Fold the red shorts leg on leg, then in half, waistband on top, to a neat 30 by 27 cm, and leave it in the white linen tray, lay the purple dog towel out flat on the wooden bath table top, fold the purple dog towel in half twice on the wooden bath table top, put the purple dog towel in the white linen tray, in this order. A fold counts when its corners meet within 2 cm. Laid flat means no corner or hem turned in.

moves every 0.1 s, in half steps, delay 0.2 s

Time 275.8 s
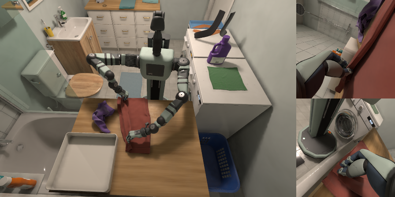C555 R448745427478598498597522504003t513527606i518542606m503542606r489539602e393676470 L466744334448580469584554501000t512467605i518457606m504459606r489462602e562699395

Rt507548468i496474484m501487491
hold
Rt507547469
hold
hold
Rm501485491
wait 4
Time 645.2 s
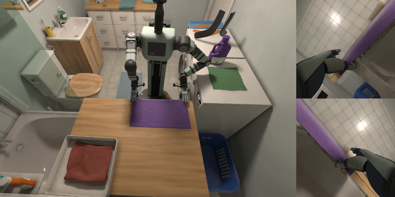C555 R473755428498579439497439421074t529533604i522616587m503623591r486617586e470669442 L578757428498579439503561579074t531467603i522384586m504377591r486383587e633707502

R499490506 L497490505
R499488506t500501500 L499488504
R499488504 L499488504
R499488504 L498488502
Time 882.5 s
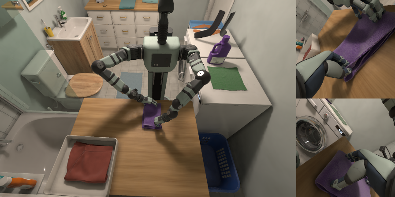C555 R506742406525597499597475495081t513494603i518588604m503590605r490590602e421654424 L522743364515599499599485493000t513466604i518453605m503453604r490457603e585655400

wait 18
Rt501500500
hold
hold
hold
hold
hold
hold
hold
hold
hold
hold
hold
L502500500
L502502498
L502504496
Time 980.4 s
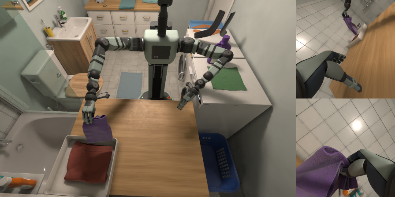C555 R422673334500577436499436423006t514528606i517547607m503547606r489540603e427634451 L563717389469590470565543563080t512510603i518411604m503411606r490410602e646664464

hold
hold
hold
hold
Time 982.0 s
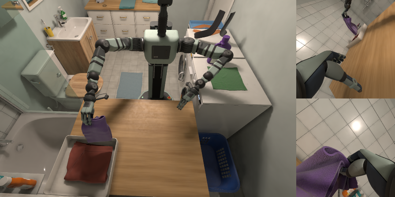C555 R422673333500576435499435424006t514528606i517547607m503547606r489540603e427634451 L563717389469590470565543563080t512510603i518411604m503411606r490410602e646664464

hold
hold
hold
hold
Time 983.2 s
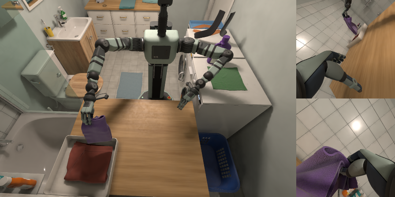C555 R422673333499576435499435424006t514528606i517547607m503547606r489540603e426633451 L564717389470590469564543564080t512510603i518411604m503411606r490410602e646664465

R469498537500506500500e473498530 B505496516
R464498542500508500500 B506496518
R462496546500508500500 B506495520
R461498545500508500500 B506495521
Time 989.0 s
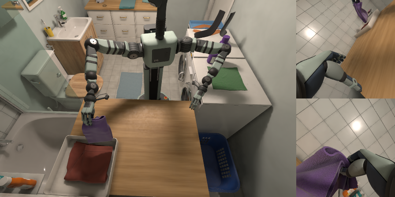C555 R422673331500576435499435424006t514528606i517547607m503547606r489540603e412632448 L583717390477590464549543576080t512510603i518411604m503411606r490410602e648663481

R493500458
R493500452500502500500
R494500451
R494500451499502501500
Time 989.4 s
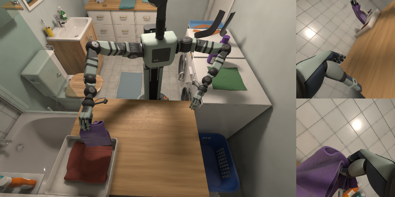C555 R421674322499577436498436423007t514528606i517547607m503547606r489540603e417633439 L583717390477590464549543576080t512510603i518411604m503411606r490410602e648663481

R493498449
R493498449499502499500
R494500456
R496500463499502501500
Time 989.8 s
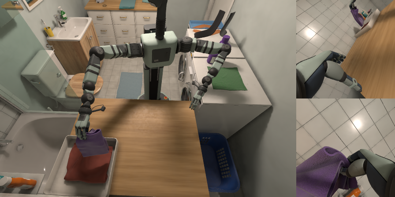C555 R419674310498577436498436423007t514528606i517547607m503547606r489540603e425637427 L583717390477590464549543576080t512510603i518411604m503411606r490410602e648663481

R496498472
R498496482
hold
hold
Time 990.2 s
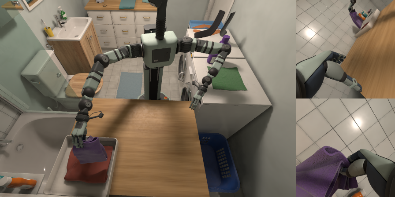C555 R418675302498577436498436423007t514528606i517547607m503547606r489540603e431643421 L583717390477590464549543576080t512510603i518411604m503411606r490410602e648663481

hold
R500498503
hold
hold
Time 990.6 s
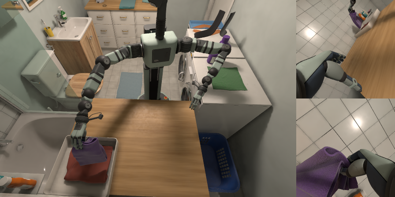C555 R418674301498576436497435424007t514528606i517547607m503547606r489540603e431643420 L583717390477590464549543576080t512510603i518411604m503411606r490410602e648663481

hold
hold
R502496507
R503496506
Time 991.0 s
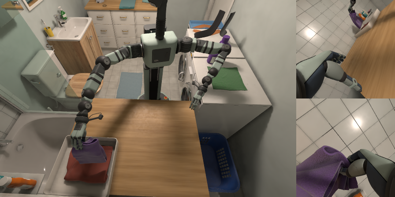C555 R418675301498576436498436424007t514528606i517547607m503547606r489540603e431643420 L583717390477590464549543576080t512510603i518411604m503411606r490410602e648663481

R503496506
hold
hold
hold
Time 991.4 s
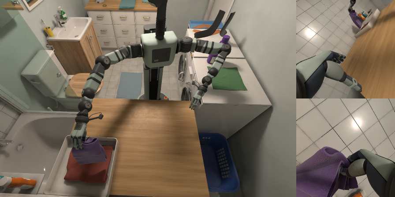C555 R419674302498576436497435424007t514528606i517547607m503547606r489540603e431642421 L583717390477590464549543576080t512510603i518411604m503411606r490410602e648663481

hold
R499496504
R496496507 B500500501
R496498510500502500500 B501499503
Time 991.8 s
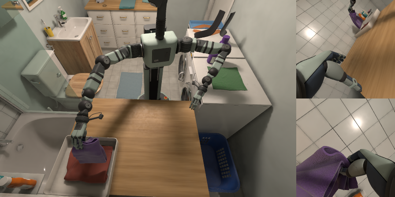C555 R419674302497576436497436424007t514528606i517547607m503547606r489540603e431642421 L583717390477590464549543576080t512510603i518411604m503411606r490410602e648663481

R495498511 B501499504
R490498510500502500500 B501499504
R488498513 B501499504
R486496517500502500500 B502499506
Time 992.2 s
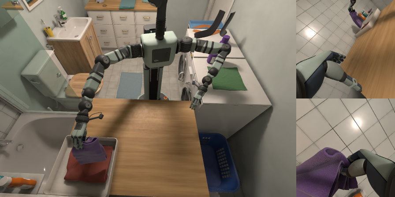C555 R419675302497577436497436423007t514528606i517547607m503547606r489540603e430642421 L584717390477590463549543576080t512510603i518411604m503411606r490410602e648663482

R485496519500504500500 B502498507
R485496519 B502498507
R482496521500502500500 B503498508
R480498523500504500500 B503498509
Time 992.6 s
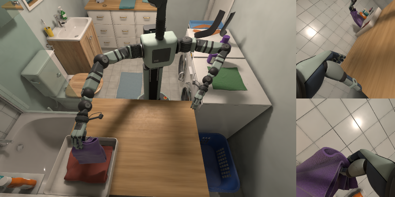C555 R418674302497577436497436423007t514528606i517547607m503547606r489540603e429640421 L586717390478590463547543577080t512510603i518411604m503411606r490410602e648663483

R479498524 B503498509
R477496525499504499500 B503498509
R475496526499504499500 B503497510
R474498528500506500500 B503497511
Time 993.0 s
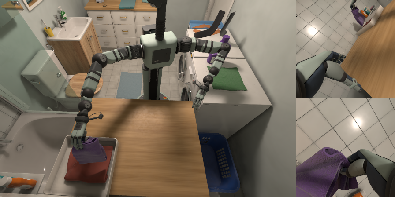C555 R418674302498577436497436423007t514528606i517547607m503547606r489540603e426638421 L588717391479590462545543578080t512510603i518411604m503411606r490410602e648663485

R472498529 B503497512
R472498528500504500500 B504497512
R473496530500506500500 B504497512
R473498529501506502500e476502524 B504497512
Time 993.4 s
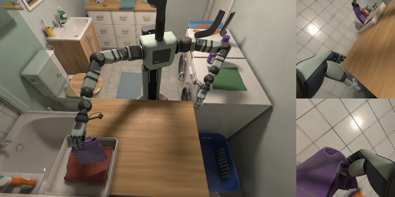C555 R418674302498576436497435424007t514528606i517547607m503547606r489540603e423637421 L591717392480590462542543580080t512510603i518411604m503411606r490410602e647663488

R471498530500504500500e474506525 B503497513
R469496531500504500500 B504497513
R470496533500506500500 B504497513
R471496531500506500500 B504497513
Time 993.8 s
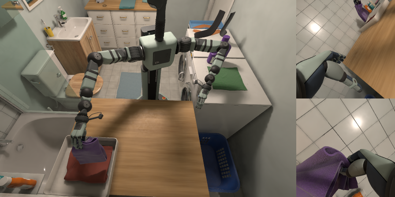C555 R418675302498577436497436423007t514528606i517547607m503547606r489540603e420637421 L594717392482590461539543581080t512510603i518411604m503411606r490410602e647663491

R471498531500506500500 B504497513
R471496531500506500500 B504497513
R470498530 B503497513
R470498530500504500500 B503497512
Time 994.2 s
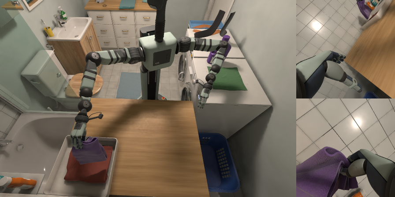C555 R418674302497577436497436423007t514528606i517547607m503547606r489540603e417637421 L598717393483590460536543583080t512510603i518411604m503411606r490410602e646663494

R472496530500506500500 B504497512
R474496529498506501500 B504497512
R474500526498504501500e508468511 B503497511
R475500527500504500500e526446502 B503497510
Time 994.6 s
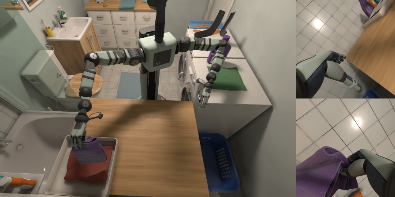C555 R418674302497577436497436424007t514528606i517547607m503547606r489540603e415638421 L601717395485590460533543584080t512510603i518411604m503411606r490410602e646663497

R476494528500504500500e523456501 B503498510
R476496526500504500500e517470503 B503498510
R477496523500504500500e514476503 B503498510
R478496521500504500500e513480501 B503498509
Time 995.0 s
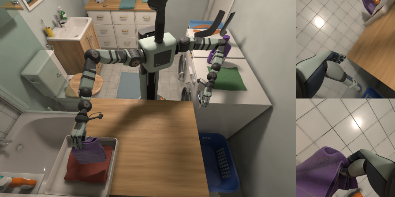C555 R418675302497576436497436424007t514528606i517547607m503547606r489540603e421628418 L604717396486590459530543585080t512510603i518411604m503411606r490410602e645663500

R481498519500504500500e511482502 B502498508
R483496518500504500500e510486501 B502498507
R485496518e507488500 B502498506
R489498516500502500500e507492500 B502499505
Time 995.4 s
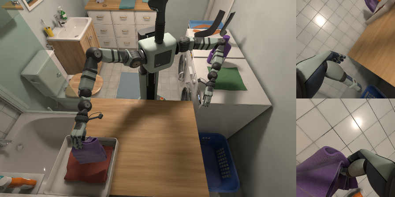C555 R418674302497577436497436423007t514528606i517547607m503547606r489540603e425624415 L606717397487590459528543586080t512510603i518411604m503411606r490410602e645663502

R489498513e504494500 B501499505
R490498511500502500500e504496500 B501499504
R493496509e503496498 B501499503
R495498508e503498498
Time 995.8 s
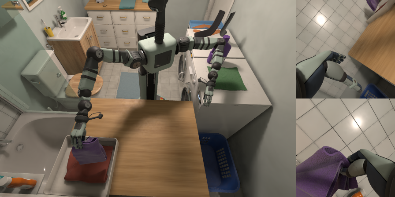C555 R418674302497577436497436423007t514528606i517547607m503547606r489540603e427622413 L608717397488590459526543586080t512510603i518411604m503411606r490410602e644663503

B500500501
hold
hold
hold
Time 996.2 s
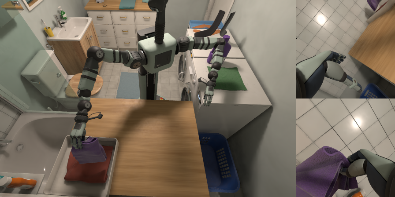C555 R418674302498577436497436423007t514528606i517547607m503547606r489540603e428622413 L608717398488590459526543586080t512510603i518411604m503411606r490410602e644663503

R500498504
hold
hold
hold
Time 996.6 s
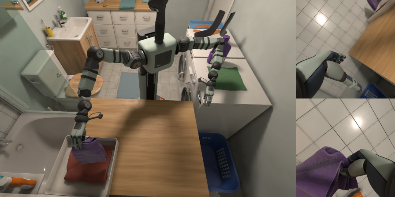C555 R418674302498577436497436423007t514528606i517547607m503547606r489540603e428622413 L608717398488590459526543586080t512510603i518411604m503411606r490410602e644663503

hold
hold
hold
hold
hold
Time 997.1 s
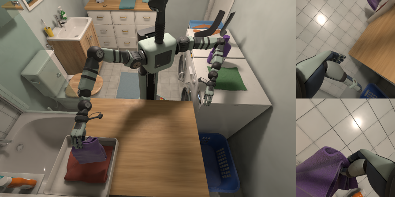C555 R418674302498577436497436423007t514528606i517547607m503547606r489540603e428622413 L608717398488590459526543586080t512510603i518411604m503411606r490410602e644663503

R499498498
R499498491e511504484
R499498482e515506475
R500498477498500501500e514510473
R498498473497500499500e516516468
R496500470497500499500e519520466
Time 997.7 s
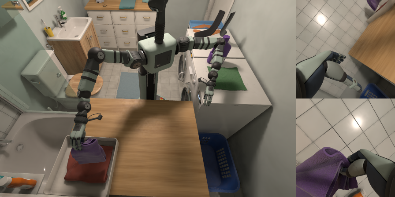C555 R417674299498577436497436423007t514528606i517547607m503547606r489540603e430623409 L608717398488590459526543586080t512510603i518411604m503411606r490410602e644663503

R497500467e516524468
R498500469497500499500
R497502471
R497502471497502502500
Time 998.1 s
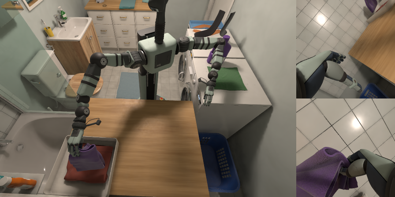C555 R417675291498576435497435424007t514528606i517547607m503547606r489540603e433628402 L608717398488590459526543586080t512510603i518411604m503411606r490410602e644664503

R498502469
R500502468497500499500
R501504469497500499500
R499504470496500500500
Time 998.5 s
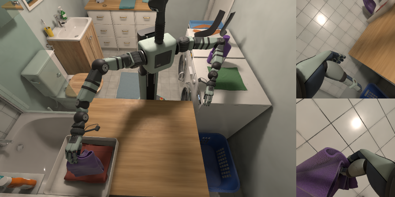C555 R416676283497575434497434425007t514528606i517547607m503548606r489540603e435636397 L608717398488590459526543586080t512510603i518411604m503411606r490410602e644664503

R498508469496502500500
R499512466496502500500
R501514467496502500500
R502516471496502500500
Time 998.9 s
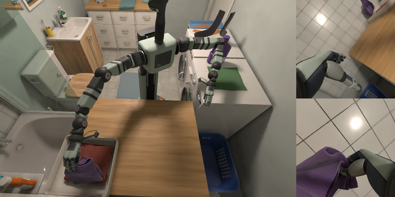C555 R416678276497574432497432426007t514528606i517548607m503548606r489540603e438647390 L608717398488590459526543586080t512510603i518411604m503411606r490410602e644664503

R503516477494502501500
R501520490494504501500
R501524506496506500500
R499522519496506500500
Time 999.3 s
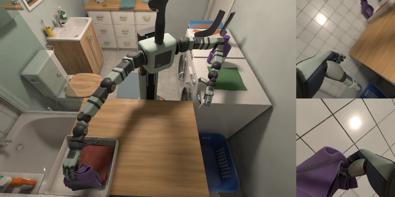C555 R416683269496572430496430429007t514528605i517548607m503548606r489540603e442664386 L608717398488590459526543586080t512510603i518411604m503411606r490410602e644664503

R497520527497508502500
R498524529498508501500
R500524528500508500500
R500522528500510500500
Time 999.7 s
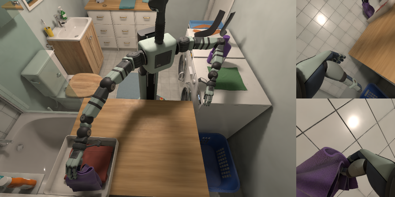C555 R416689272492570429492428431007t513528605i517548607m503548606r489540603e440654388 L608717398488590459526543586080t512510603i518411604m503411606r490410602e644664503

R502518531500510500500
R501516534500510500500
R500516535501510502500
R500514535501510502500
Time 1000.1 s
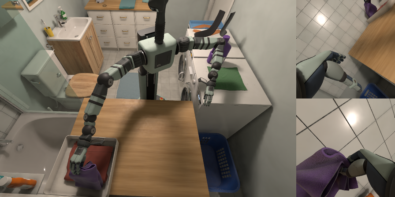C555 R415694278487570429487428432007t513528605i517548607m503548606r489540603e438647390 L608717398488590459526543586080t512510603i518411604m503411606r490410602e644664503

R499512533500508500500
R499508531500508500500
R499506526500506500500
R501502518500504500500
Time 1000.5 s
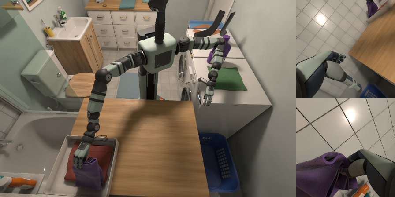C555 R414698284482570431482428432007t513528605i517548607m503548606r489540603e436643393 L608717398488590459526543586080t512510603i518411604m503411606r490410602e644664503

R500500512
R501498506500502500500
hold
hold
